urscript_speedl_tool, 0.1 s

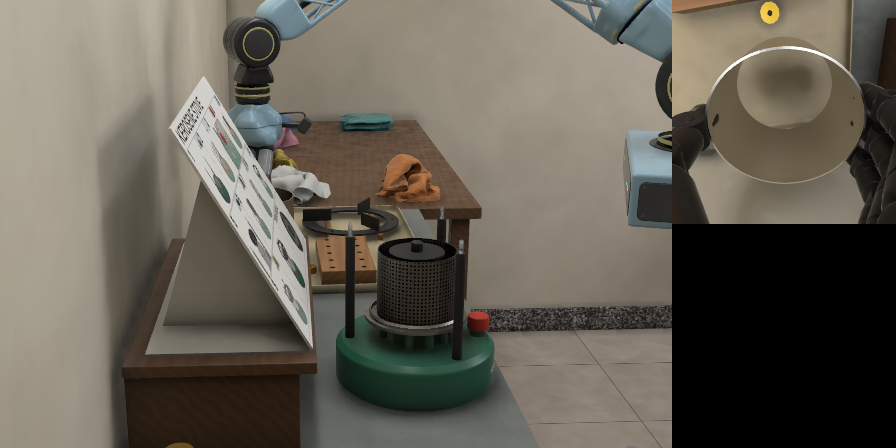R -144 428 1578, 0 100 -1, -12 -1 -99, 126, tips 0 -74 177, 30 70 179, 0 75 178, -30 69 179. Base. Camera 1369, 0 29 96, 100 0 0

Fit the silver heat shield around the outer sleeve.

speedl(in_tool([0.064, 0.038, -0.272, 0.00, 0.00, 0.00]), a=5)
rq_move(68)
set_thumb([0.000, 0.000, 0.000])
set_index([0.000, 0.000, 0.000])
set_middle([0.000, 0.000, 0.000])
set_ring([0.000, 0.000, 0.000])
set_base([0.000, 0.000, 0.00])
